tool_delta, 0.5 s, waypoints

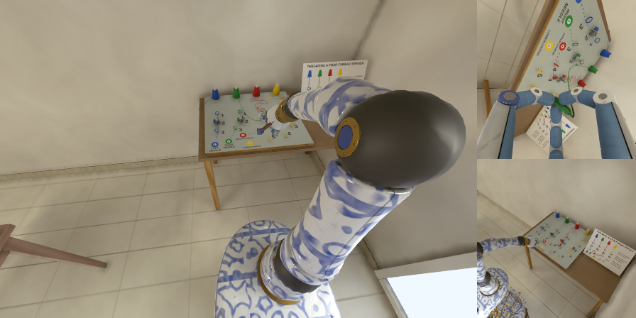R 135 472 572, -11 76 64, -12 -65 75, 10, tips 0 -12 132, 11 6 132, -12 6 132. Base. Head -6 51. Camera 1490, 0 78 62, 100 0 0

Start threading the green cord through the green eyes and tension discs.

R613652463509498504497t500500500i498500499m502500498 B500500500 E501500
